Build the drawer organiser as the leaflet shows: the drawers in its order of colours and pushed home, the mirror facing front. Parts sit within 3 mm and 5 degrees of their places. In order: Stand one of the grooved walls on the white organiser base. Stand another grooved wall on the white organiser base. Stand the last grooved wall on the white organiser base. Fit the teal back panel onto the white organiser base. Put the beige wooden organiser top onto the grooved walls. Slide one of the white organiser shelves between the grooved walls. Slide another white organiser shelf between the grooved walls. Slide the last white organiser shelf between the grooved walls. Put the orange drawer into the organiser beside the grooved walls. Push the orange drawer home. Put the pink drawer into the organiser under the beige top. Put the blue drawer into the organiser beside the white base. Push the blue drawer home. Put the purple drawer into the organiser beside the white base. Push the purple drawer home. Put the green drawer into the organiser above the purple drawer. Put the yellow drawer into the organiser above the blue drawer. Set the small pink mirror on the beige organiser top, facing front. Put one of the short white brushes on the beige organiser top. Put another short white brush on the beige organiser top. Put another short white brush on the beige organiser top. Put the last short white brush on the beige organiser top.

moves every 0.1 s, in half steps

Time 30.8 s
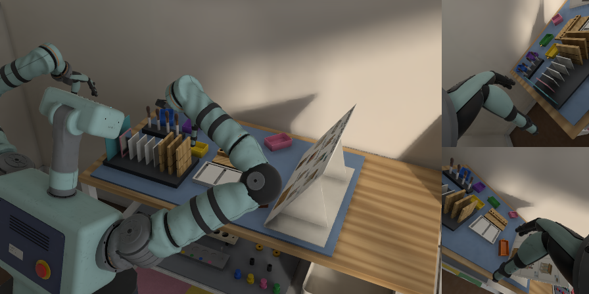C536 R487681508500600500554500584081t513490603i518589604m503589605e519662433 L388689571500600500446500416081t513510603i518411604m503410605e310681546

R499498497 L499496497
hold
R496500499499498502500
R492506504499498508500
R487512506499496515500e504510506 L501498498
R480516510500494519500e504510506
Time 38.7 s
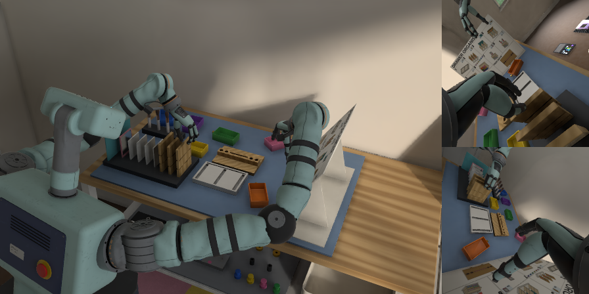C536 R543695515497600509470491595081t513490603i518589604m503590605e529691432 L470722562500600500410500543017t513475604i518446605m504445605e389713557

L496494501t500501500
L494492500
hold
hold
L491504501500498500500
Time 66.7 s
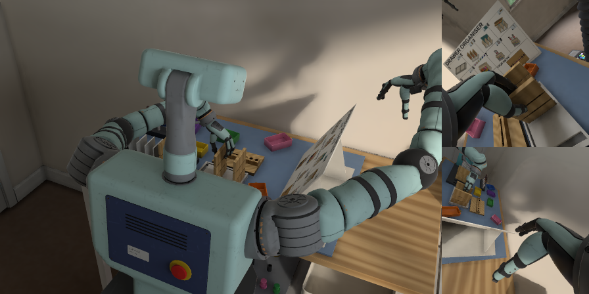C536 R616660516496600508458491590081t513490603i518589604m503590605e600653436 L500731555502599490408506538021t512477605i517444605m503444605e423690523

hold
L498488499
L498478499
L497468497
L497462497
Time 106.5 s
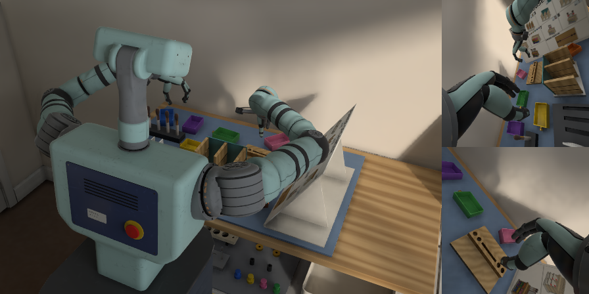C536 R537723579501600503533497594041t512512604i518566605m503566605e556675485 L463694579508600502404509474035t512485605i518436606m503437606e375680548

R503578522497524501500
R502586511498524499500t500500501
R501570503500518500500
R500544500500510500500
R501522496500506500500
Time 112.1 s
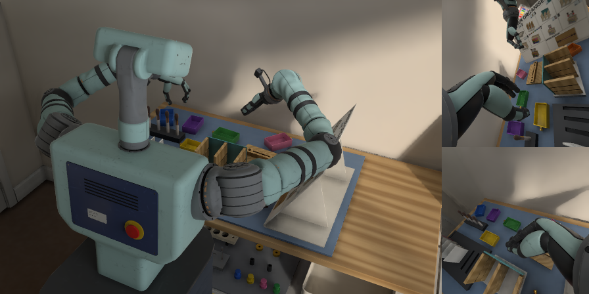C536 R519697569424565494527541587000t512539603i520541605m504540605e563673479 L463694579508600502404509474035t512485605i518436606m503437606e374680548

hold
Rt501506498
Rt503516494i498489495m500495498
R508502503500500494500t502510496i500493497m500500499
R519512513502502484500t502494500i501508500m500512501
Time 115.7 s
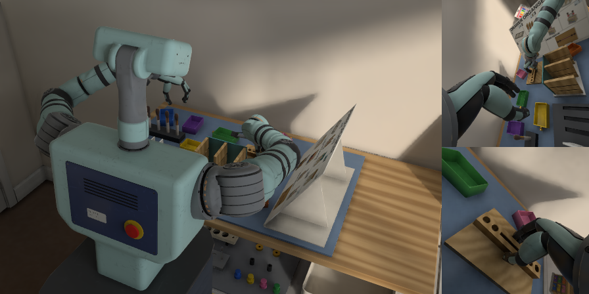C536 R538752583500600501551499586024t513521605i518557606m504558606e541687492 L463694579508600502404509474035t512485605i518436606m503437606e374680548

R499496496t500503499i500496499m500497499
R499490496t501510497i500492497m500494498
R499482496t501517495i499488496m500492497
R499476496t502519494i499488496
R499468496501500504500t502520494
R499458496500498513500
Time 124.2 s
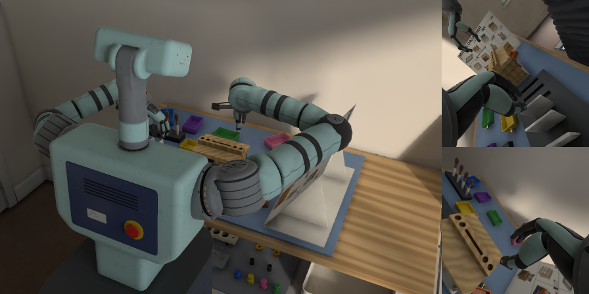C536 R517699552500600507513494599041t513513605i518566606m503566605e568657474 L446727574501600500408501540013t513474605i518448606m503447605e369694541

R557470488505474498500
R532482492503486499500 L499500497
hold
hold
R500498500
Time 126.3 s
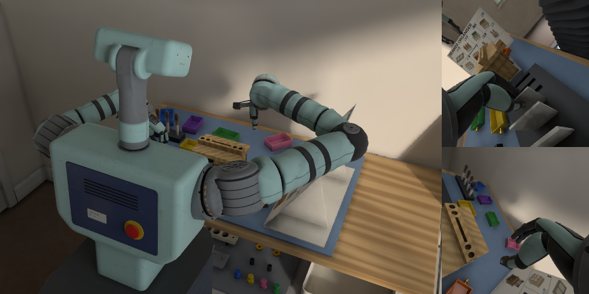C536 R525695551500600509500491600041t513513605i518566606m503566605e573657466 L445736574500600500409500542001t513468605i518454606m503454606e371700539

Lt501495498i500503498m500501499
L501498498t501490496i499505497m501502498
Lt501487494i499506496m501503497
Lt501489495i499506497
L499494497t501489496i499508497m500505498
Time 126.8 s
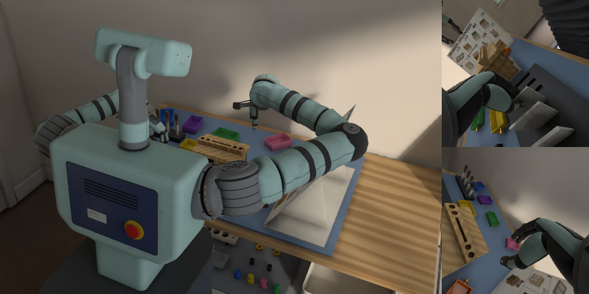C536 R525695551500600509500491600041t513513605i518566606m503566605e573657466 L445736574500600500409500542000t513467604i518455605m504454605e371700539

L499488496
L501482496
L501476498
L499474497
L499470497
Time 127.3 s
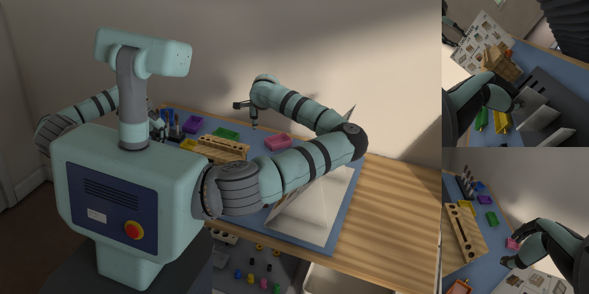C536 R525695551500600509500491600041t513513605i518566606m503566605e573657466 L445731574500600500409500542000t513467604i517455605m503455605e370697540

L501466498
L501464498
L499464497
L501472498
L501486498
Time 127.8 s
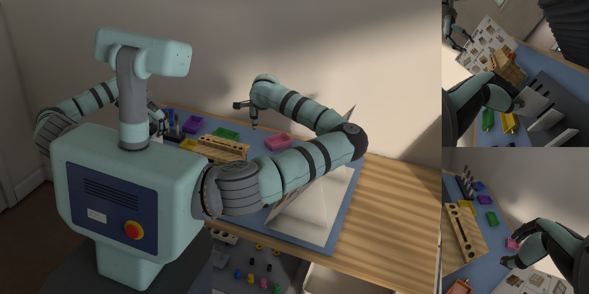C536 R525695551500600509500491600041t513513605i518566606m503566605e573657466 L445723574500600500409500542000t513467604i517455605m503455605e370693542

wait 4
L499496497
hold
hold
hold
B495494500
B487483500
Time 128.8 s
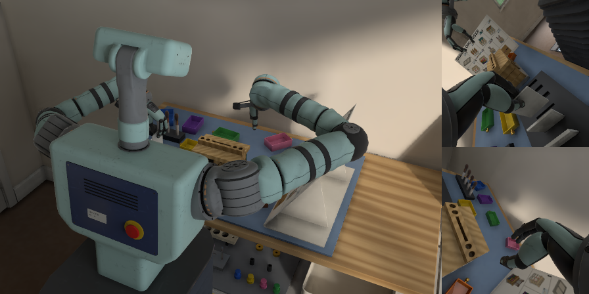C536 R526696550500600508500492600041t513513605i518566606m503566605e574657465 L446724573500600499409501542000t513467604i517455605m503455605e370692540

B479472500
B473463500
R507494486 B468457500
B465455500
B466456500
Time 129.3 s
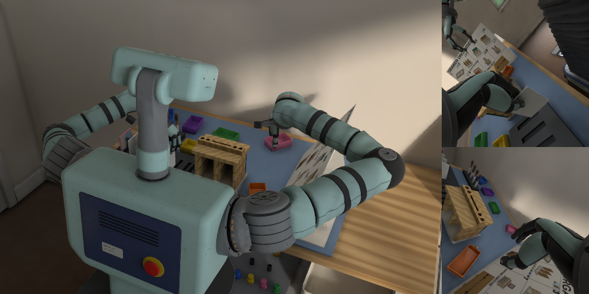C536 R540695523499600509500491600041t513513605i518566606m503566605e586657441 L460723546500600500409500542000t513467604i517455605m503455605e382692518

L494500504500500500500 B470460500
B476467500
B483477500
B491489500
L494502504
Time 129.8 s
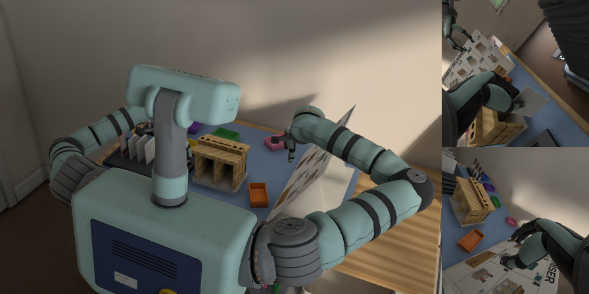C536 R548695509499600509500491600041t513513605i518566606m503566605e594657425 L467723532499600501409499542000t513467604i517455605m503455605e391692501

hold
hold
hold
hold
hold
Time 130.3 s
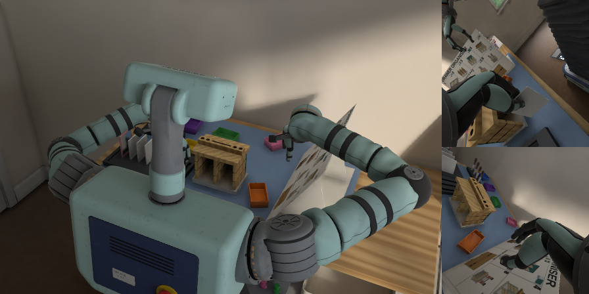C536 R547695510500600509500491600041t513513605i518566606m503566605e594657425 L467723533500600500409500542000t513467604i517455605m503455605e391692501

hold
hold
hold
L505500493506504506500t501488496i500507498
L509504486514510515500
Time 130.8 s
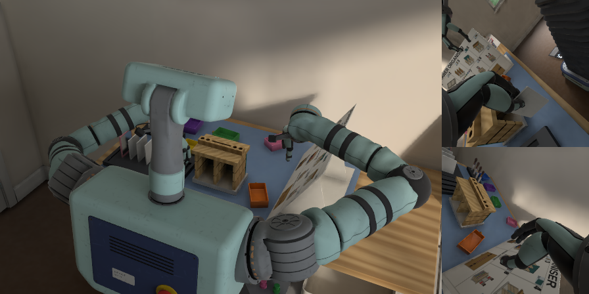C536 R547695510500600509500491600041t513513605i518566606m503566605e594657425 L467724532496600504411495544000t513467604i518455606m503455605e391692501

L517508481521516524500
L524514474530522530500
L524518473536528532500
L524520473539530533500
L525520471540530531500
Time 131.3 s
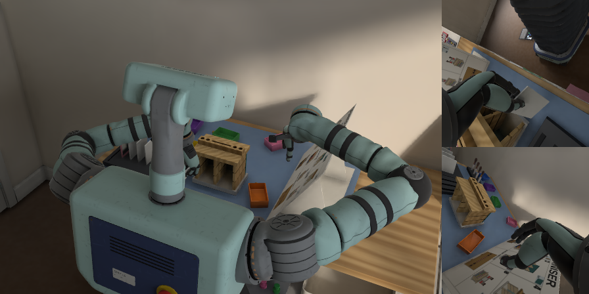C536 R547695510500600509500491600041t513513605i518566606m503566605e594657425 L472729527473588539430455556000t513467604i518455606m503455605e400690505

L523518470541532529500
L523520472540536525500
L520522473539536522500e539526499
L519522475540538520500
L519522475540538518500
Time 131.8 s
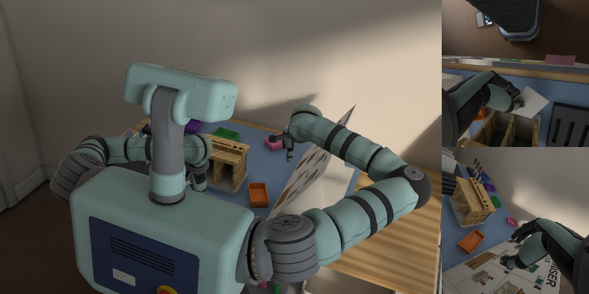C536 R547695510500600509500491600041t513513605i518566606m503566605e594657425 L479735521477559578463421549000t513467604i518455606m503455605e410695506

L519522477541540516500
L521524478540542514500
L520524479538544511500
L519522483537544511500
L519522488535546508500
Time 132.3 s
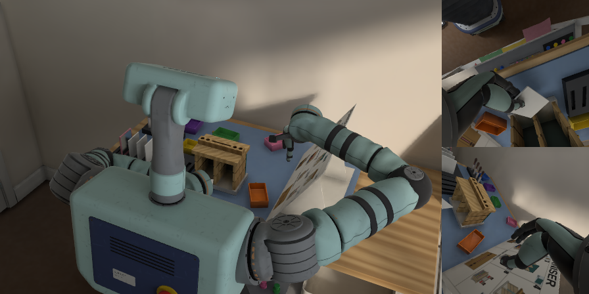C536 R547695510500600509500491600041t513513605i518566606m503566605e594657425 L486741517509524597490404525000t513467604i518455606m503455605e414702502

L520524492533548507500
L519520500532548505500
L516516508528546504500
L511510510522536504500
L507504511514524503500
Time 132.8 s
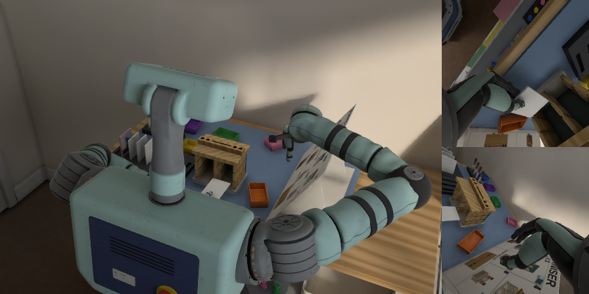C536 R547695510500600509500491600041t513513605i518566606m503566605e594657425 L492746518546500589499400501000t513467604i518455606m503455605e411700504

hold
hold
L499498497500502500500
hold
hold
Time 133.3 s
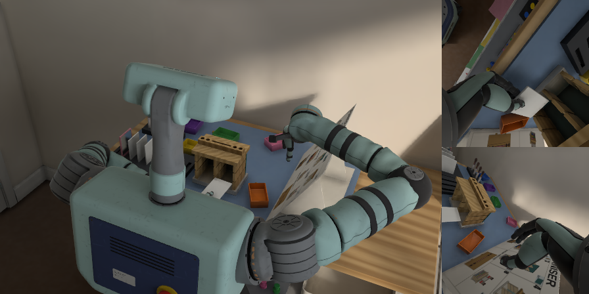C536 R547695510500600509500491600041t513513605i518566606m503566605e594657425 L492746519549499587500400500000t513467604i518455606m503455605e410698504

L502496505499496504500
L506496508497496508500
L506496508
L503496510499498502500
L500496506
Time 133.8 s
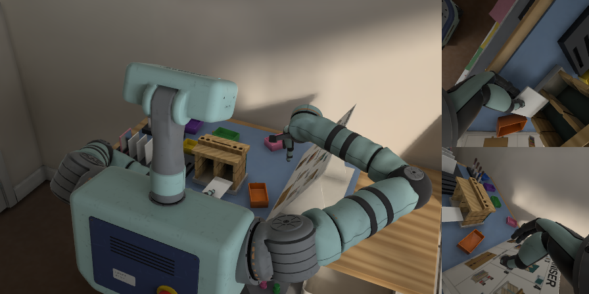C536 R547695510500600509500491600041t513513605i518566606m503566605e594657425 L493746521547503588504400501000t513467604i518455606m503455605e412697505

L499496504500496500500
L503496503501494498500
L508496501500492500500
L508498501500492500500
L508498503500494500500
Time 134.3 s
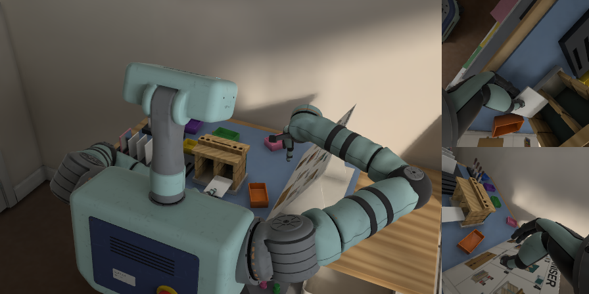C536 R547695510500600509500491600041t513513605i518566606m503566605e594657425 L495746522542503591503400501000t513467604i518455606m503455605e415699504

hold
hold
hold
L505496510
L512496525
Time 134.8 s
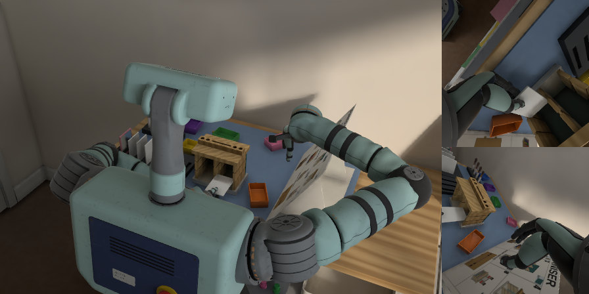C536 R547695510500600509500491600041t513513605i518566606m503566605e594657425 L496746525541503591503400501000t513467604i518455606m503455605e416699505

L516498538e518480510
L519498543e519476511
L520496545492500504500
L518494545487500506500
L516494538488500504500
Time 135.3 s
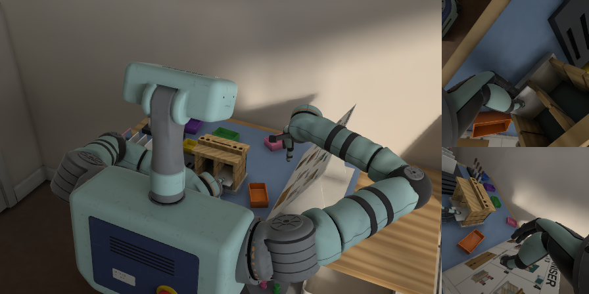C536 R547695510500600509500491600041t513513605i518566606m503566605e594657425 L502746537541509591506400507000t513467605i518455606m503455605e421692507

L515494531490500505500
L509496522
L505498515
L504496508498500499500
L502498505
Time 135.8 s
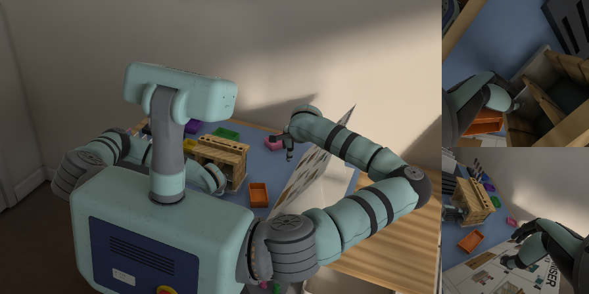C536 R547695510500600509500491600041t513513605i518566606m503566605e594657425 L504746542540514590508401511000t513467605i518455606m503455605e424690509

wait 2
Lt501491498i499506498m500503499
Lt500497499i500502499m500501499
Lt500501500i500499500m500499500
Li500498500m500498500
Lt500501500i500498500m500498500
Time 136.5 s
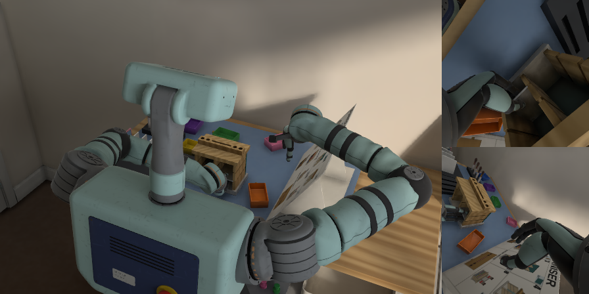C536 R547695510500600509500491600041t513513605i518566606m503566605e594657425 L504746542540514590508401511003t512469605i518454606m503454605e424690509

L498496499t500502500i500497500m500497500
Lt500505499i500494500m500495500
hold
Lt500503500i500497500
Lt500501500
L499498497m500498500
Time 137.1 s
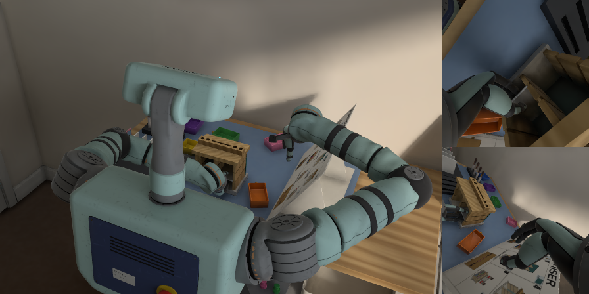C536 R547695510500600509500491600041t513513605i518566606m503566605e594657425 L504746542540514590508401511012t512474605i518448606m503450605e424689509

L495498490
L490498480t500499500m500497500
L487496472
L484494467m500500501
L485490476499492496500m500501500
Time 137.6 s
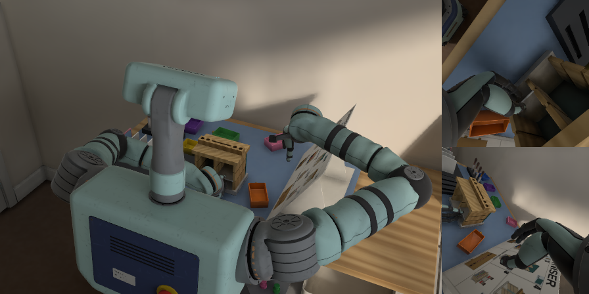C536 R547695510500600509500491600041t513513605i518566606m503566605e594657425 L502746538541514590508401511013t512473604i518448606m503447605e421691508

L488484487497480490500
L482470490496468482500
L474460491496456475500
L463458496498450470500
L458456500501450468500
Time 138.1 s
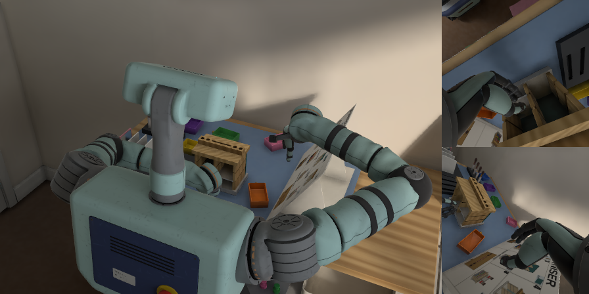C536 R547695510500600509500491600041t513513605i518566606m503566605e594657425 L494738535511512599484402514012t512473604i518448606m503448605e419694507

L454456505503450467500
L452458511504450465500
L450458514504450463500
L450460516506450464500
L451464519506452464500e481508493
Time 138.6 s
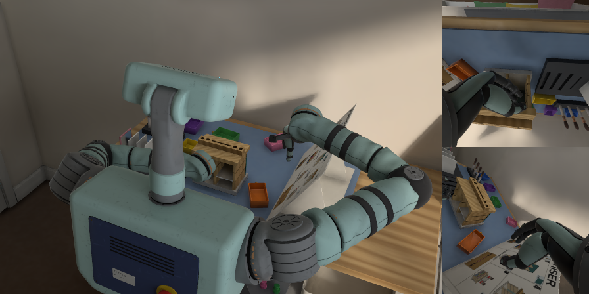C536 R547695510500600509500491600041t513513605i518566606m503566605e594657425 L479727538468514594449414496012t512473604i518448606m503448605e412698504

L453466519506452464500e483506494
L454466522506452464500
L457470521506452464500
L461472520506452464500
L465474522508452465500
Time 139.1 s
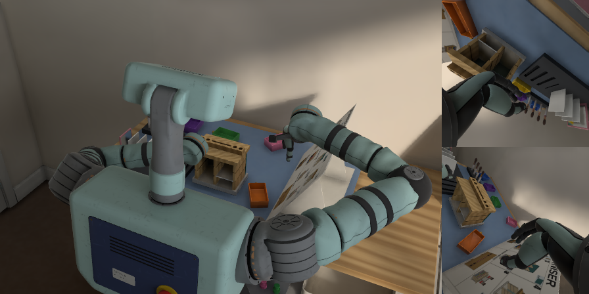C536 R547695510500600509500491600041t513513605i518566606m503566605e594657425 L466719544436528572431437464012t512473604i518448606m503448605e408701502

L468476518507452467500
L471478517506450466500
L475480517507450467500
L478482515509450467500
L480484516509450469500e532518492
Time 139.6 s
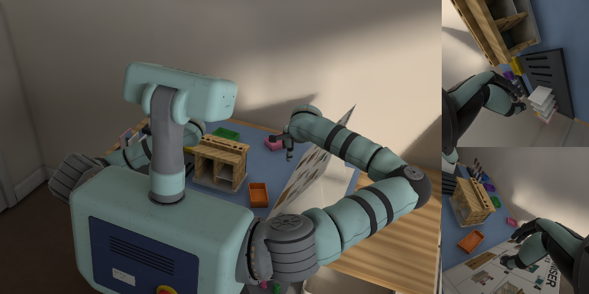C536 R547695510500600509500491600041t513513605i518566606m503566605e594657425 L458715549422549539441462429012t512473604i518448606m503448605e413709498

L481486517509450469500
L483488517511450470500
L481492517510450472500
L481492517512450472500
L481494519514450471500e541508491
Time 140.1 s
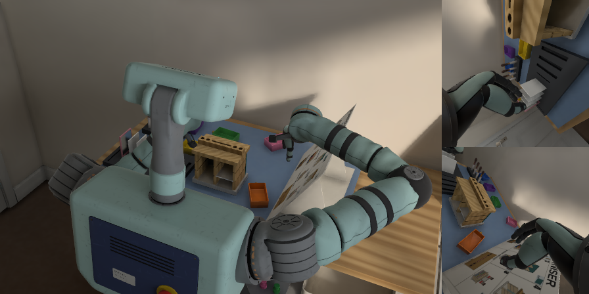C536 R547695510500600509500491600041t513513605i518566606m503566605e594657425 L452713554429570505475482405012t512473604i518448606m503448605e424713495

L478498520514450471500e544508490
L475500523516450474500e543502492
L474502525517450476500e530494500
L474504527517448476500e516488508
L470506530519448475500
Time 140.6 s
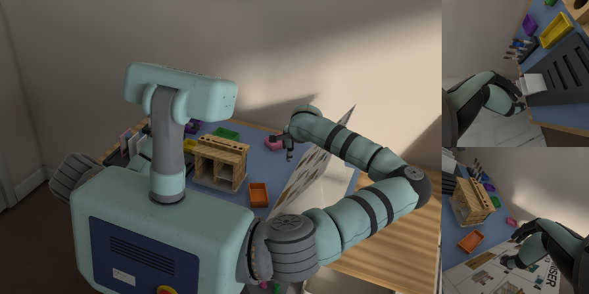C536 R547695510500600509500491600041t513513605i518566606m503566605e594657425 L446715560453587485523496403012t512473604i518448606m503448605e434714493

L470510532521450476500
L471512534521450476500
L471514534521450478500
L474518533522448478500
L477522534524448479500e495480515
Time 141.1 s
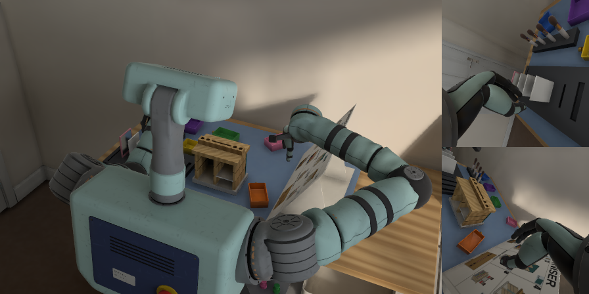C536 R547695510500600509500491600041t513513605i518566606m503566605e594657425 L440720569479597484563501422012t512473604i518448606m503448605e435710496

L484524533524450481500e497480516
L490524528523454483500
L495518520519466488500
L498508512513478492500
L499502504506488496500
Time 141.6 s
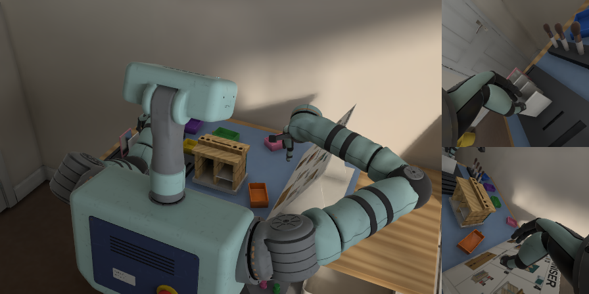C536 R547695510500600509500491600041t513513605i518566606m503566605e594657425 L438728577500600499590500456012t512473604i518448606m503448605e436706499

hold
hold
L499510497
L501524498502500501500
L501526498
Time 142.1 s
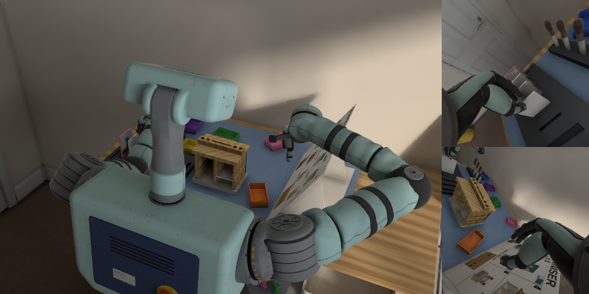C536 R547695510500600509500491600041t513513605i518566606m503566605e594657425 L438731577500600500591500458012t512473604i518448606m503448605e436707498

L499524497
L499518497
L499510497
L499504496
hold
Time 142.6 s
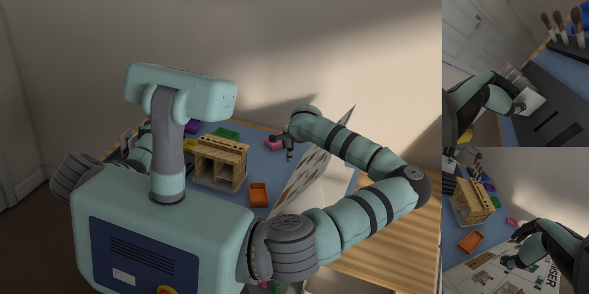C536 R547695510500600509500491600041t513513605i518566606m503566605e594657425 L438736577500600500591500458012t512473604i518448606m503448605e435708497

hold
hold
Lt500495500i500506500m500505500
hold
Lt500495500i500507499
Lt500495500i500507499m500505500
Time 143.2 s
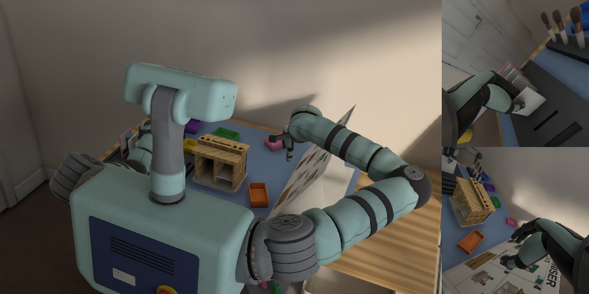C536 R547695510500600509500491600041t513513605i518566606m503566605e594657425 L438736577500600500591500458002t512469605i518454606m503453605e435708497

Lt500498500i500503500m500505500
Lt501500500i500501500m500505500
Lt501494498i499503498m500500499
Lt501489496i499506497m500500498
Lt501486495i499507497m500501498
